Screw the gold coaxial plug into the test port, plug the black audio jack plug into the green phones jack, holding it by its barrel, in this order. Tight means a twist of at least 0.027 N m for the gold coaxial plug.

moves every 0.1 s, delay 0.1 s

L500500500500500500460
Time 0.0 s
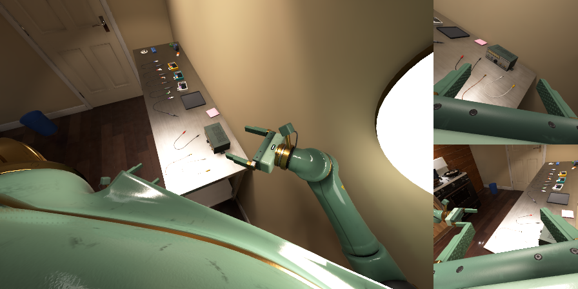C557 R517602319421530553555497583110e588606227 L430657318562519576579489439111e415600224 E522557

L504504508499501502460
L510511520496504506460
L515517531493506509460
L518521539492507512465
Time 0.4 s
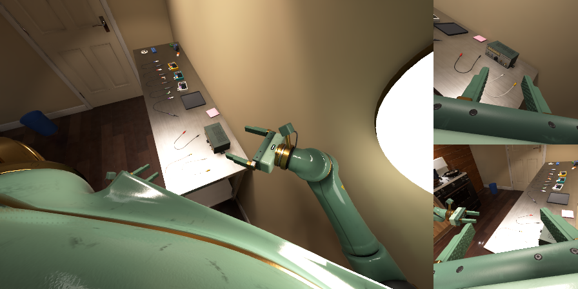C556 R517602319421530554555497583110e588606227 L432660324563525573577491437042e414601227 E522557

L519524542492507513500
L520524542491507513500
L520523541491507513500
L519523541491508514500
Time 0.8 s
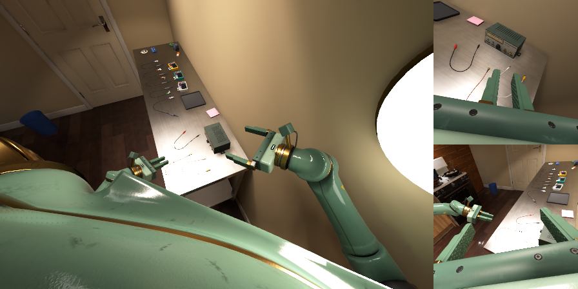C557 R517602319421531554555497583110e588606227 L441670341565544562571496429021e410604244 E522557

L518523541491508514500
L518523541491507513500
L517522539491506512500e518498558
L515519536492506512500e525495556
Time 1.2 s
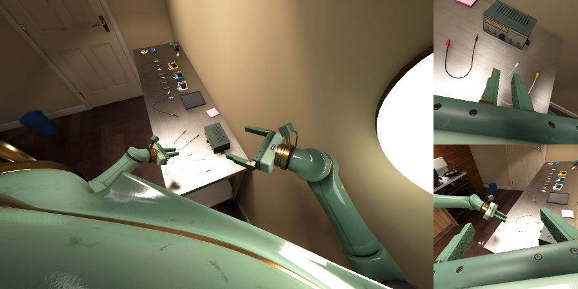C557 R517602319421531554555497583110e588606227 L449680359561563549563499422021e411604269 E522557

L513516529493506511500e526493550
L511513523494505509500
L507508515496503505500
L503503507
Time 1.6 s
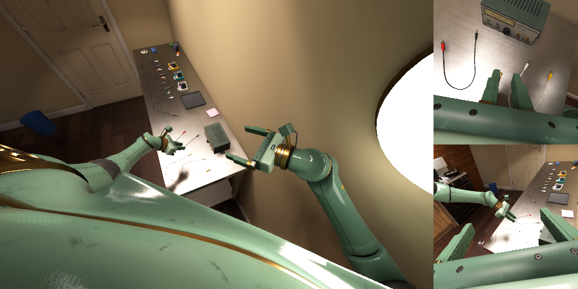C557 R517602319421530554555497583110e588606227 L455686371555575538557500418021e421602290 E522557

hold
L500500499500500501500
hold
hold
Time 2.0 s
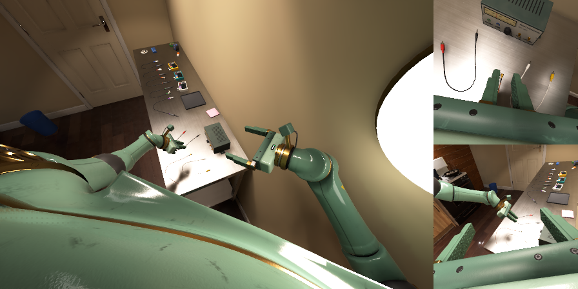C557 R517602319421530553555497583110e588606227 L455687372554576537556500417021e424601294 E522557

L500499500
hold
R500500499
R500502499 Le497503497
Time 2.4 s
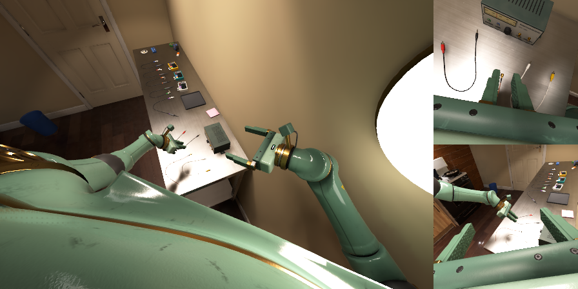C557 R517602319421530553555497583110e588606227 L455687371554576537556500417021e424601294 E522557

R500504500e504503501
R500505500e505503502 L500499500
R500505500e504504501 Le493506496
R500506499e503506501 Le492507496
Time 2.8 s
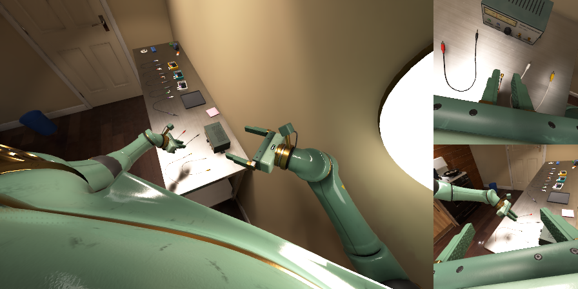C557 R517602319421531553555497583110e589605227 L455685371554576537556500417021e422601292 E522557

R500508499e503507501 Le491508495
R500509500e503508501 L500499500e490509495
R500511500e503510501 Le490509495
R500512500e503511501 Le489510495
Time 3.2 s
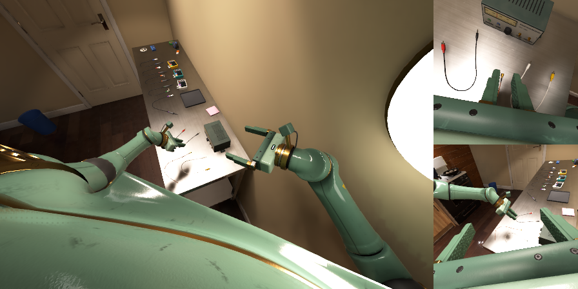C557 R517602319421530553555497583110e591604228 L455681371554576537556500417021e418600290 E522557

R500513499e503512501 Le489510495
R500514499e502513501 L499499500e488511496
R500514500e502514501 Le488511496
R500516500e502515501 Le488512496
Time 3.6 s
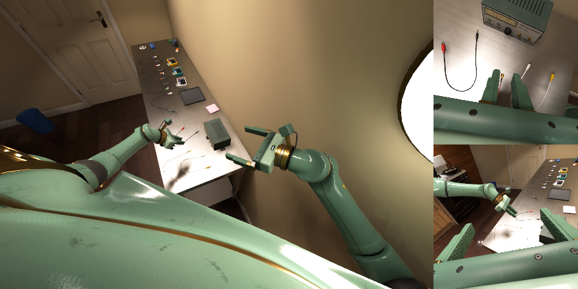C557 R517602319421530553555497583110e592603228 L455675371554576537556500417021e414598288 E522557

R500517500e503516501 Le488513496
R501500500
hold
hold
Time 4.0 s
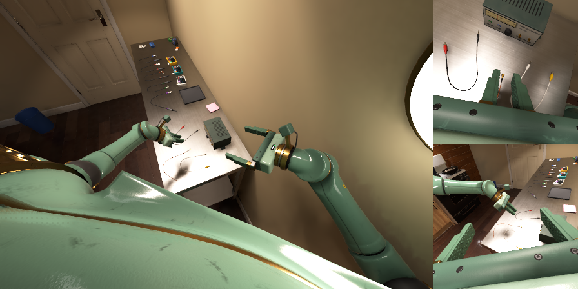C556 R517603319421530553555497583110e592604228 L455672371554576536556500417021e410598287 E522557

hold
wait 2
E490500
E465500
E434500
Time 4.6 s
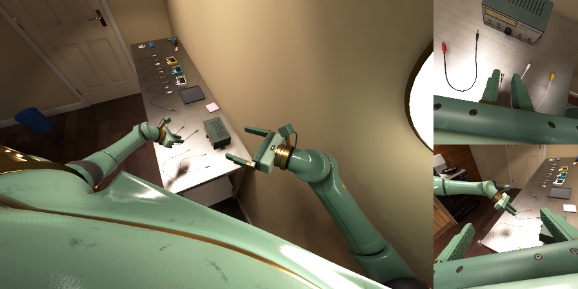C557 R516603319421530553555497584110e592604228 L454673371554576537557500418021e411598287 E522557

E410500
E404500
E421500
hold
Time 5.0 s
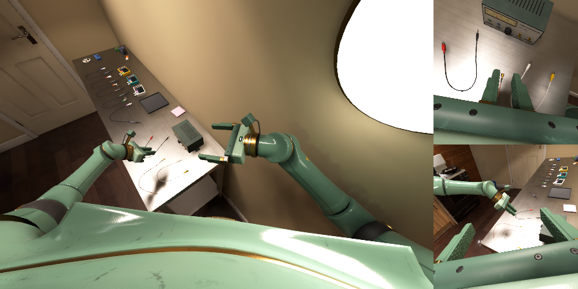C557 R488603320408530526526497596110e588604257 L413673349540576552579500439021e398598256 E504557

hold
hold
hold
hold
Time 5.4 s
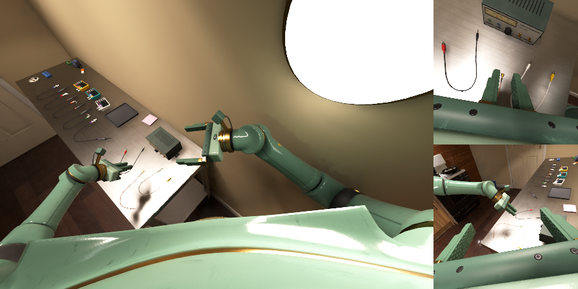C557 R474603316405530510510497599110e583604271 L395673333531576558588500453021e395598239 E494557

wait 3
R500500499498501502500
R501502498494504504500e495510484
R504506498490508507500e490516469
R508510498486511509500e488518457
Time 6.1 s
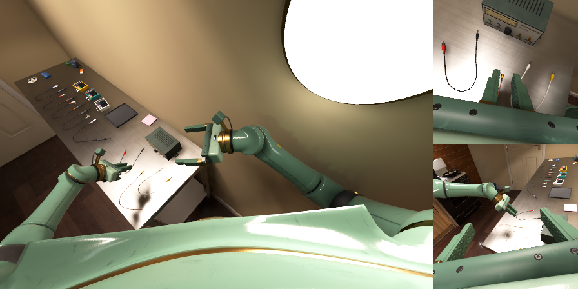C557 R474603316405528511512501599110e582605268 L394672333531576558588500453021e395598238 E494557

R513516498484514510500e486516448
R519522498483516509500e485513443
R523525498483516507500e486508444
R523526497484515506500e487504451
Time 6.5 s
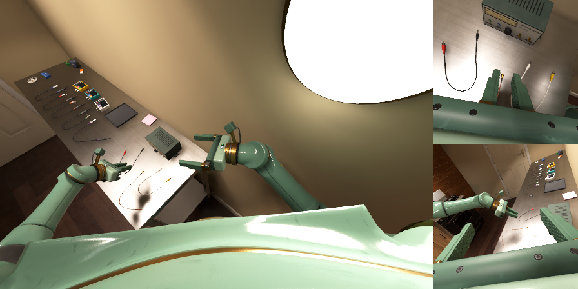C557 R479609315405519524529525592110e577612248 L394672333531576558588500453021e395598239 E494557

R519522496488512504500e490501462
R512514497493507502500e494499477
R505506499497503500500
hold
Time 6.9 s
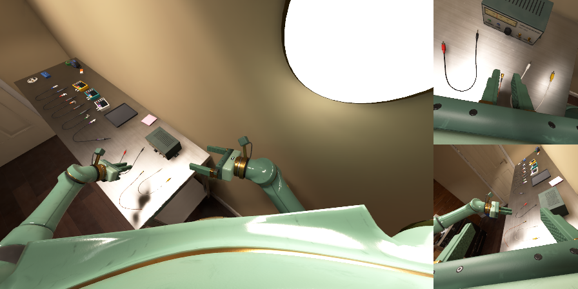C556 R487618314409519536541543581110e573613232 L394672333531576558588500453021e395598239 E494557

hold
hold
hold
R500500500
R500502500e504503502
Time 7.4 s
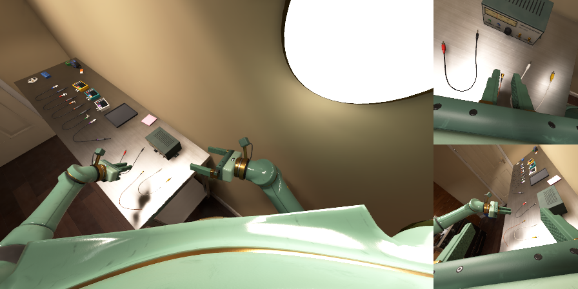C557 R487618314409520537542543580110e573613232 L394672333531576558588500453021e395598239 E494557

R500505500e506505503
R501506500e507506504 Le496505496
R501507500e506507503 Le496505496
R500510499e505509503 L500499500e495507495
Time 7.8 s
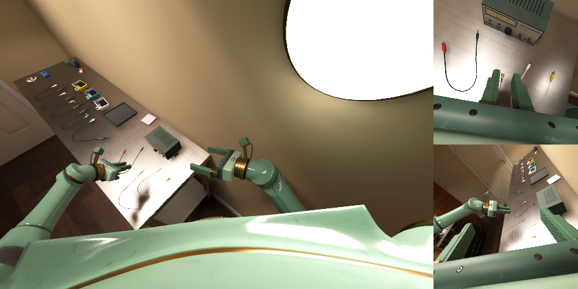C557 R488618314409520537542543580110e575612233 L394670333531576558588500453021e394597238 E494557

R500512499e505511503 Le494508494
R500513500e505513503 Le493509494
R500514500e505514503 Le493510494
R500516500e504516503 L500499500e492511494
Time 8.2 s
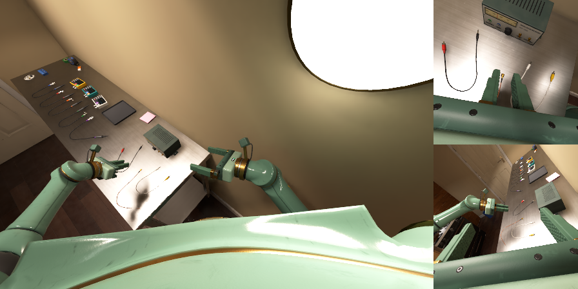C557 R487618314409520537542543580110e577611234 L394665333531576558588500453021e392596235 E494557

R501517500e504517503 Le491511494
R501518500e504518503 L500499500500500500500e491512494
R500519500e504519503 L500499500e491513494
R500520500e504520503 Le491513495
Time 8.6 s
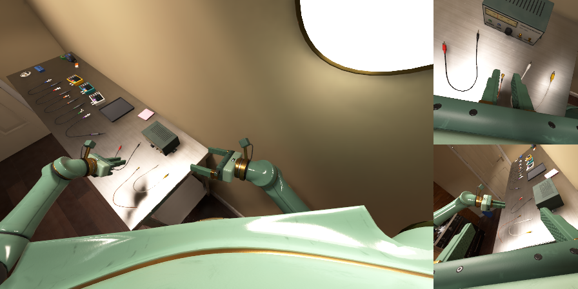C557 R488618314409520537542543580110e579611235 L394657332530576558588500453021e388593232 E494557

R500521500e504520502 Le491513496
R500522499e504520502 L500499501e491512496
R500523499e504520502 Le491512497
R501524500e503520502 Le491512497
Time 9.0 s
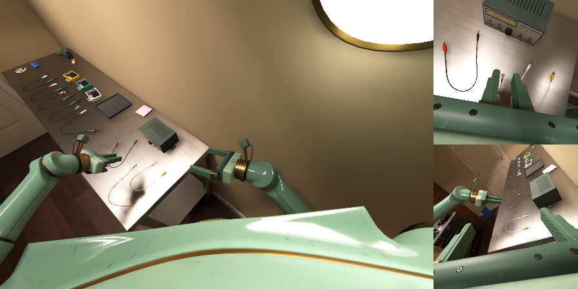C557 R487619313409520537542543580110e580610235 L395648332531576558588500453021e385589230 E494557

R501524500e503520502 Le491512497
R500523500e504520502 Le491512497
R500522500e503520503 Le492512498
R500520500e503520502 L500500500500500500500e492512498
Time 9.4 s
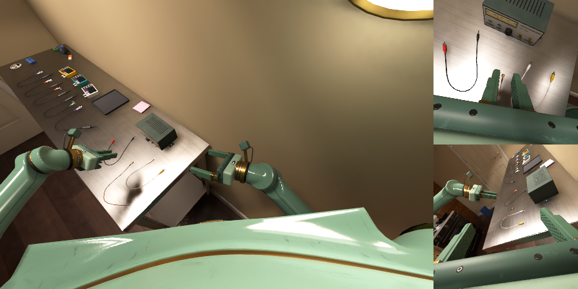C557 R488620312409520537542543580110e582610235 L395639331531576558588500453021e381585227 E494557

R500520500e503520502 Le492511498
R500521500e502520502 L500499501e492511499
R500520500e502520502 Le492511499
R501520500e503520502 Le492511499
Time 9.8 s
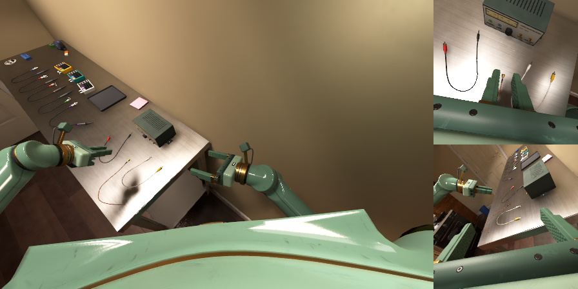C557 R488620311409520537542543580110e583610235 L395630329530576558588500453021e378581225 E494557

R501520500e503520502 Le493511499
R500519499e502520501 Le493511499
R500518499e502520501 Le493510500
R500517500e502520502 Le493510500
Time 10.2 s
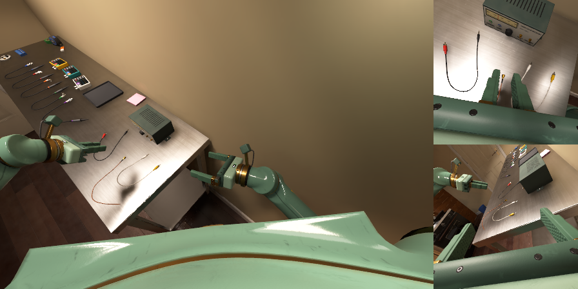C557 R488620309409520537542543580110e584609234 L395621328530576558588500453021e375577224 E494557

R500515500e502520502 Le494510500
R500513500e501517501 Le495508500
R500512500e501513501 L500500500e496506500
R500511500e502510501 Le497505500
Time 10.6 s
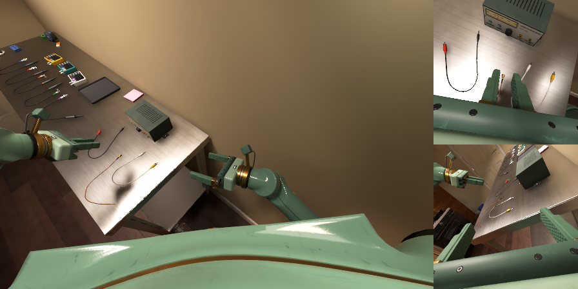C557 R488618307409520537542543580110e585609232 L395613326531576558588500453021e372573222 E494557

R500510499e502508501 L501501500e498505500
R500507499e502507501 Le498504500
R500505500e502505501 L500501500
R500504500e502503501
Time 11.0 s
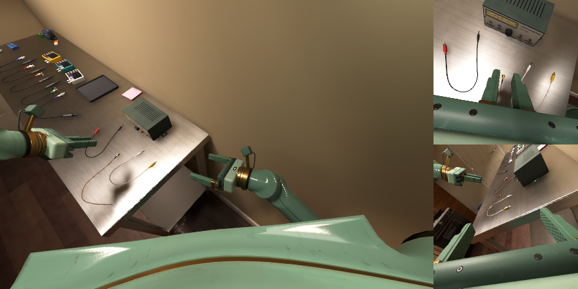C557 R488618306409520537542543580110e586609232 L395610325531576558588500453021e371571221 E494557

Re502501501
hold
hold
R501501500 L500502500
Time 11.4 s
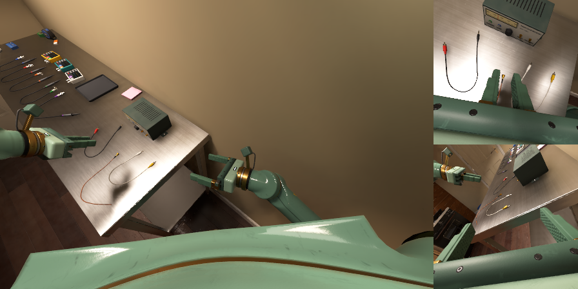C557 R488618306409520537542543580110e586610233 L395609325531576557588500453021e371571221 E494557

R501507500e502506502 L500507500e495497500
R500516500e503515503 L500515500e491497501
R500523500e503521503 L500523500e491502502
R500527500e504521503 L500527501e493507502
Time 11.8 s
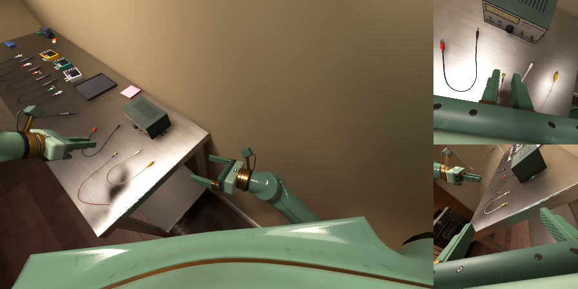C556 R488619305409520537542543580110e587608232 L395610324531576557588500453021e369566220 E494557

R500527500e503520503 L500527500e495509502
R500522500e502520502 L501522500e496510502
R500520500e502520502 L500520500e496510502
R500520500e501520501 L500520500e496509502
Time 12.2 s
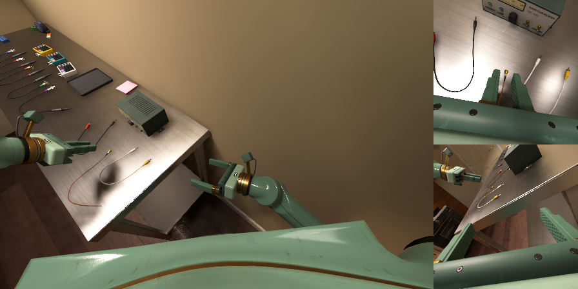C557 R489620302409520537542543580110e589608230 L396612321531576557588500453021e367561218 E494557

R500516500e500520500 L500515500e496508501
Re500515499 Le497504500
hold
hold
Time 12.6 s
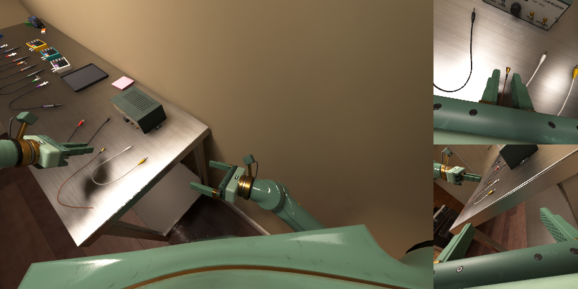C557 R489618299409520537542543580110e589608227 L396609318531576557588500453021e366556216 E494557

hold
hold
L505508503501501500500
L509515505501502500500
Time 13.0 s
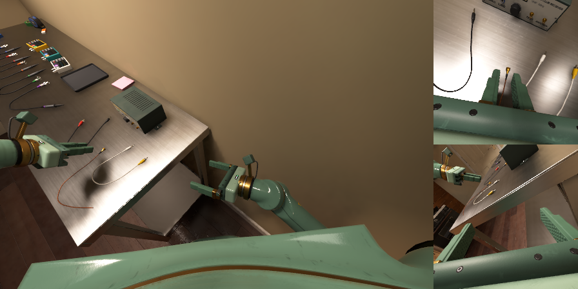C557 R489618299409520537542543580110e589608228 L396610318531576558588500453021e366556216 E494557

L508519505500502501500
L505519504
L503515502500501500500
L502510501
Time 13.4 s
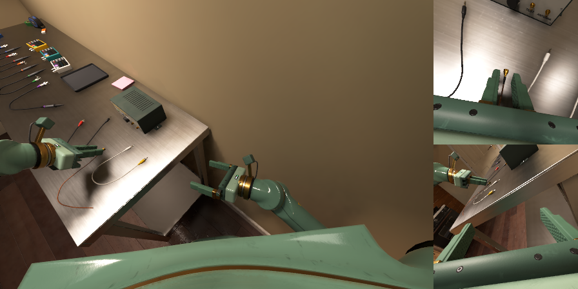C557 R489618299409520537542543580110e589608228 L399617320532576557587500451021e367562219 E494557

L500505500
hold
hold
L500502500500500500494
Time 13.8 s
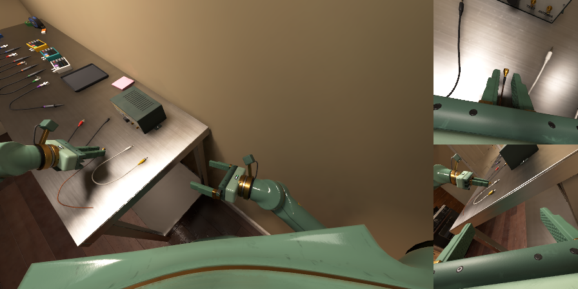C557 R489618299409520537542543580110e589608228 L399619321532575557587500451021e368564219 E494557

hold
L499502500500500500494
R500500500
L498502501499499501497
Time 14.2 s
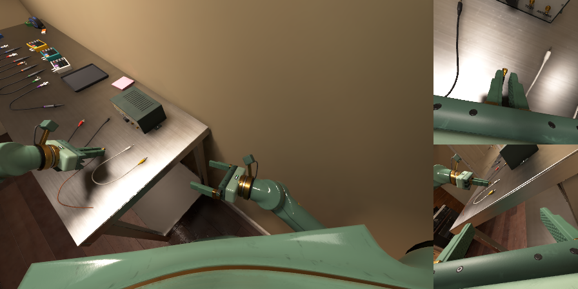C556 R489618299409520537541543580110e589608228 L399619321533575557587500450012e368564219 E494557

hold
L498502501500500501497
hold
L500502500500500500500
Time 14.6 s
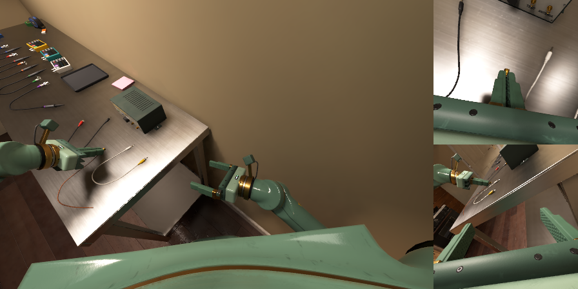C556 R489618299409520537541543580110e589608228 L399619321532576557587500451004e368564220 E494557

hold
L500502500500500500497
hold
hold
L500488501500500500504
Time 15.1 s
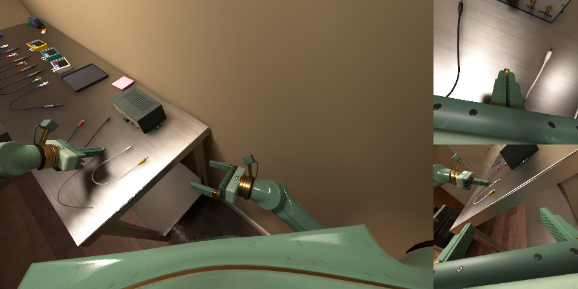C556 R489618299409520537541543580110e589608228 L399619321532576557587500450003e368564219 E494557

L502476504499502500500
L512476515498505501500e500503519
L523485528498507501500e509523534
L528495535499507501500
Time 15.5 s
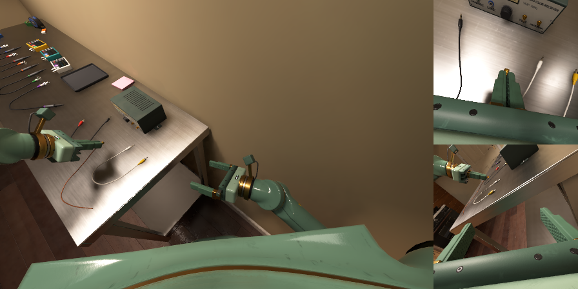C556 R489618299409520537542543580110e589608228 L403611325534577554584500446003e367562223 E494557

L527500534499507501500
L523504528499506501500
L519504522499505501500
L514504516
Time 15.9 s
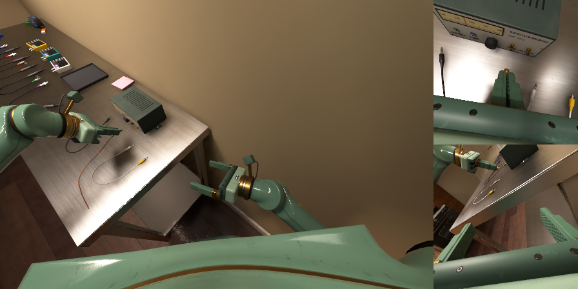C557 R489618299409520537542543580110e589608227 L413612338538579549579500438003e373572239 E494557

L510503511500502500500
L505502505
hold
hold
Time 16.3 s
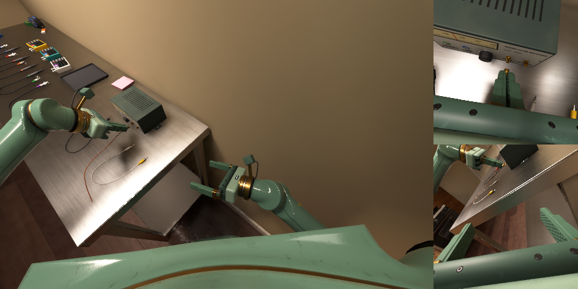C557 R489618299409520537542543580110e589608227 L417613342539579547577500436003e377575246 E494557

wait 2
L501498502
L502498504
L503498504501500499500
L503499503
